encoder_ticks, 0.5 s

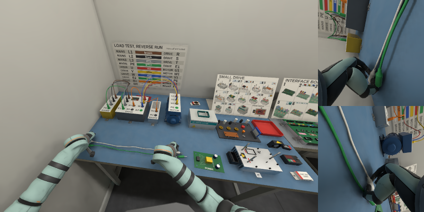R joints 16 6 -37 105 13 -136 86, 395 -155 0, -14 -48 -86, 96 -28 0, 4, tips 15 27 90, 15 51 91, 6 37 62. L joints 18 37 -16 96 27 -73 24, 527 370 1, 13 49 -86, -97 25 -1, 3, tips 14 -28 90, 15 -51 91, 5 -36 62. Torso joints 267. Base. Head -7 36. Camera 131 -10 603, 75 -10 -66, -12 -99 1
2235,2114,1623,3247,2201,501,3027,4,15,27,90,15,51,91,6,37,62,2256,2473,1862,3139,2352,1222,2321,3,14,-28,90,15,-51,91,5,-36,62,267,0,0,2048,1969,2452

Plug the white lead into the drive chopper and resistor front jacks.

2235,2115,1622,3245,2201,503,3027,0,16,45,80,18,33,80,6,37,59,2255,2473,1860,3137,2350,1224,2321,0,17,-45,80,19,-34,81,5,-36,59,267,0,0,2048,1970,2453
